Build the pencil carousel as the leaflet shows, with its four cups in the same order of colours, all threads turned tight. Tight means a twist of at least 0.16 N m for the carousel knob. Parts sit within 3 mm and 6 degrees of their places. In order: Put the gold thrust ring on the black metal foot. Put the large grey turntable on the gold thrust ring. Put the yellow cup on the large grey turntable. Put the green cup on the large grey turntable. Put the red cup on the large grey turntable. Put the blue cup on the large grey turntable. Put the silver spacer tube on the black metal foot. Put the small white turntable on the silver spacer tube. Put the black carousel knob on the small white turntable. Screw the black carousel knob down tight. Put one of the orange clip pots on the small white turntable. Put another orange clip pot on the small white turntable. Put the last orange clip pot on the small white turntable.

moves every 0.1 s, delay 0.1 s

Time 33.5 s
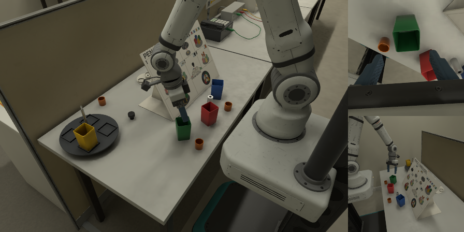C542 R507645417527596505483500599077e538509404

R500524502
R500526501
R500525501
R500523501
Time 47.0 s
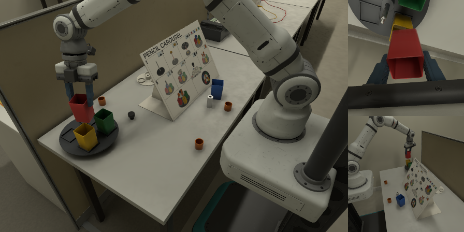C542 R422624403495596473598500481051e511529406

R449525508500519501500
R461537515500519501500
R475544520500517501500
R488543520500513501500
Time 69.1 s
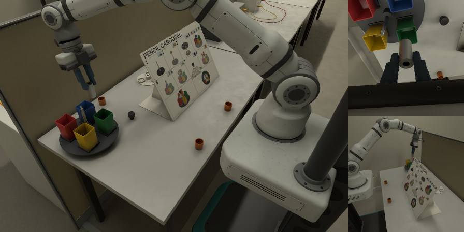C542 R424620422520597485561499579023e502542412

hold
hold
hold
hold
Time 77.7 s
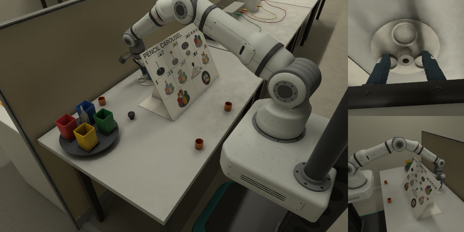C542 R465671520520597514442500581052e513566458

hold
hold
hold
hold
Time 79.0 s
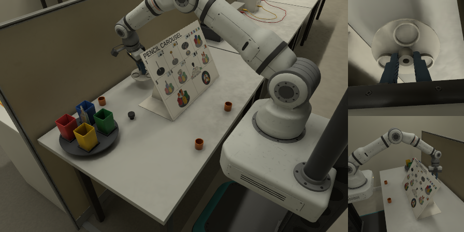C542 R460656506520597513447499585024e512553449

R479474449499508500500
R478475449500509500500
R478478449500511499500
R477480449500511499500
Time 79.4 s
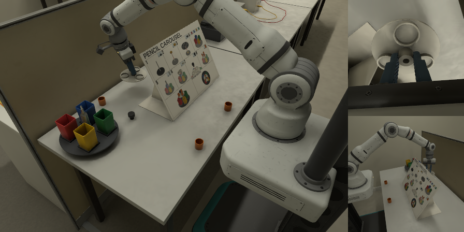C542 R452645486521597511456500590024e510545438

R476480448499512500500
R476481448499512500500
R476481448500512500500
R476481449500512500500
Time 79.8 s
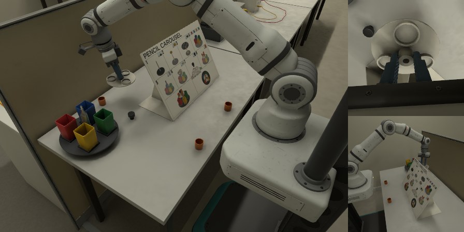C542 R442637465523597507472500596024e507542427

R476480449500512500500
R478481451499512500500
R481484458499511500500
R486488469500508500500
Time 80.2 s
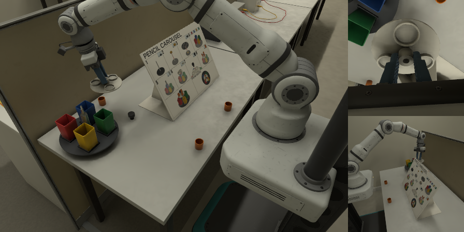C542 R433629444524597503488500599024e503542418

R492492481500505500500
R496496491
hold
hold
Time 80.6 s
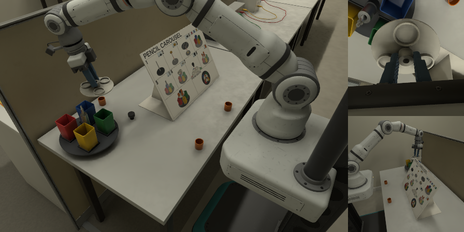C542 R428625435524597501496500600024e501543414

R496501492
R491502483500499500500
R486503475
R485503472500498500500
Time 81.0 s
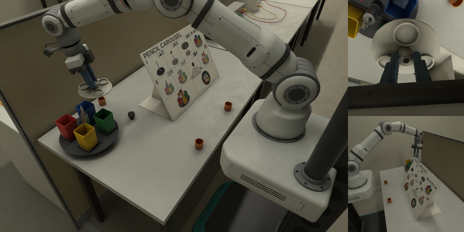C542 R427625432525597501496500600024e500545413

R485504472500498500500
R486504473500498500500
R487505477500498500500
R490504481
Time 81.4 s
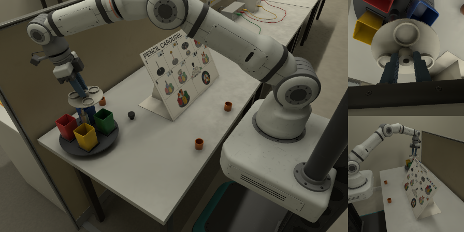C542 R421627421525597501494500600024e496550407

R494506488
R497508494
R499510499
R500511500
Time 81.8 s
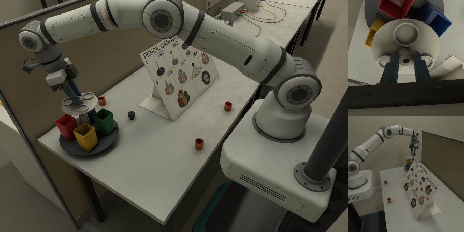C542 R418629415525597502492500600024e494554404

R500510500
R500510500
R500510500
R501511500
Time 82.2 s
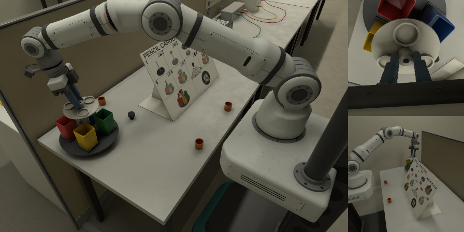C542 R418634415525597502492500600024e493555404

R500512500
R500512500
R500511500
R500509500
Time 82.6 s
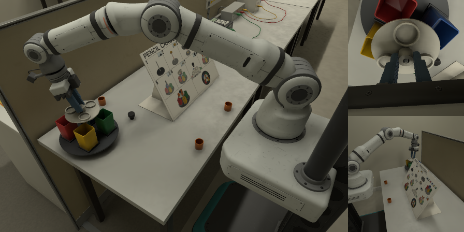C542 R418639415525597502492500600024e492557405

R500505500
hold
hold
R500501500500500500514
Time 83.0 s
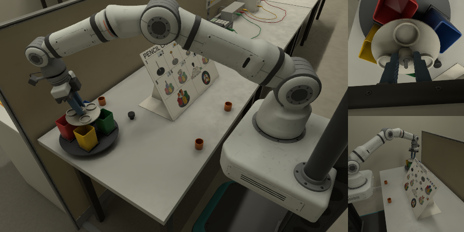C542 R418640415525597502492500600024e492558405

hold
hold
hold
hold
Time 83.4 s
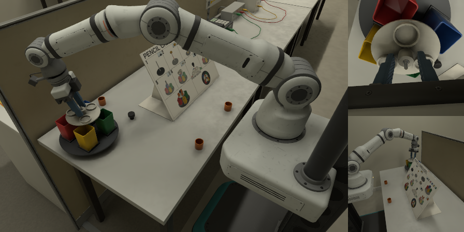C542 R418641415525597502492500600038e492558405

hold
R501489501
R503479502
R514474506500502501500
R526479510500505503500
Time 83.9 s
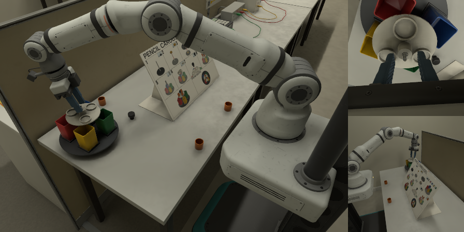C542 R419636416525597502493500600038e493555405

R537490518500509505500
R543504524500513507500
R542519528500514508500
R538528529501514508500
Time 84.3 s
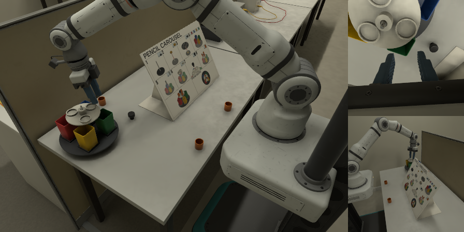C542 R433634424517599499507500600038e504538408

R534534529501512507500
R533536529501511506500
R531535528502512506500
R530533525502512506500
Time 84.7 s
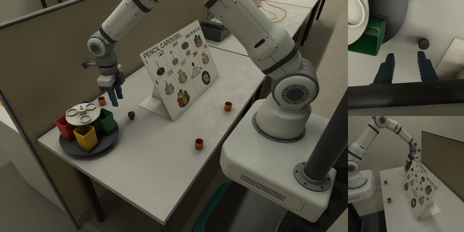C542 R447647436507600498524500597038e512530415

R523527519502509505500
R516519513501506503500
R508510506501503502500
hold
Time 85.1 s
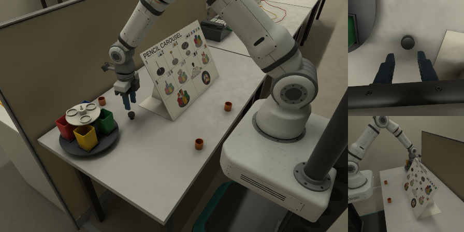C542 R456657443500600499535500594038e514530420

hold
R500499500
hold
R500501500500502500518
R499504500500504500500
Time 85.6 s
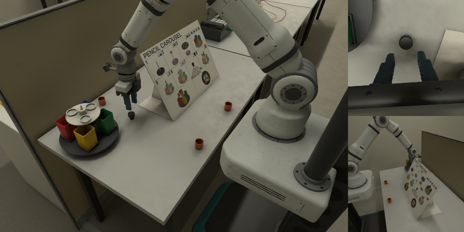C542 R456657443500600500535500594038e515530421

R499507501500505500500
R499508501500505500500
R499507501500505500500
R499507500500505500500
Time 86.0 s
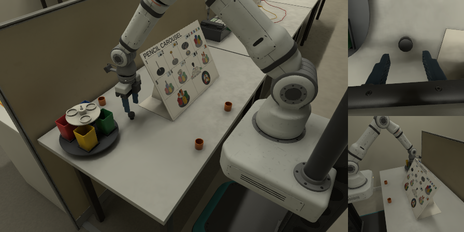C542 R456660443500600500541500591056e513531421

R499509500500506500500
R498512500500506500500
R498515501500505500500
R497517501500503500500
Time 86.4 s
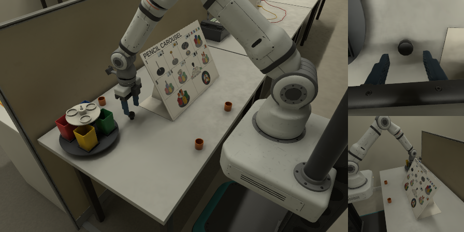C542 R455663443500600500548500588056e511534422

R498518502500502500500
R498518501
R499513501
R499506500
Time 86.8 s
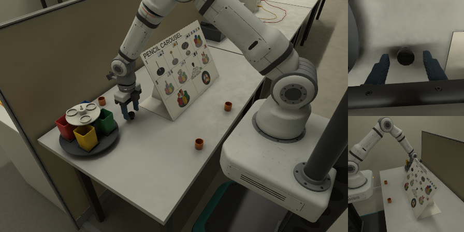C542 R454670444500600500551500586056e508539424

hold
R500500500
hold
R500500500500500500469
hold
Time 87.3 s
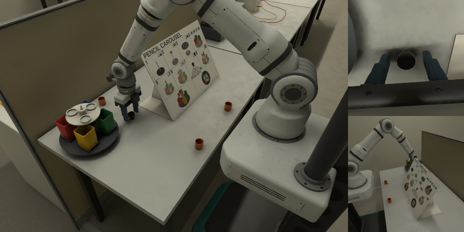C542 R454672444500600500551500586055e507540424

hold
hold
hold
hold
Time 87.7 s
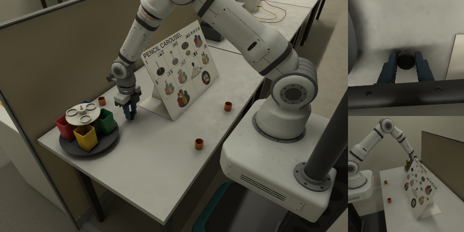C542 R454672444500600500551500586029e507540424

R501499500
R500489500500500500494
R498477499500499500500
R492463495500494500500
R485455491500489500500
